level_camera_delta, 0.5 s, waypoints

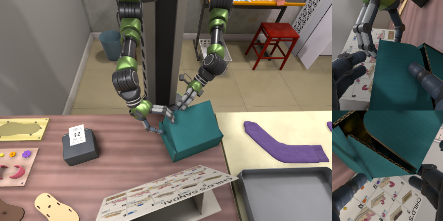R 22 643 418, 83 47 -30, 54 -81 23, 61, tips 0 -40 145, 12 38 146, -12 39 146. L 76 625 493, -59 24 -77, -18 89 41, 62, tips 0 40 146, 12 -39 147, -12 -39 147. Base. Camera 795, 3 79 61, 100 -4 0

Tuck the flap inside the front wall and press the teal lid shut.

R495515508497500507501t500500500i500500500m500500501 L503524493500500500501t500501500i500500500m500501500 B500500500
